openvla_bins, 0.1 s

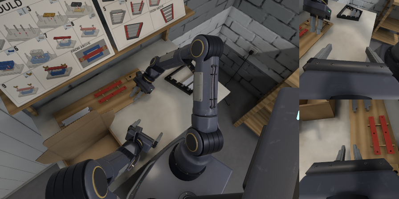R -87 -15 1001, -59 72 37, -62 -70 35, 24. L -1 135 846, 43 -35 83, 85 48 -23, 110. Base. Camera 1755, 4 -48 -88

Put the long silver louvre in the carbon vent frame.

112 135 124 128 128 128 55 128 128 128 128 128 128 255 128 128 128
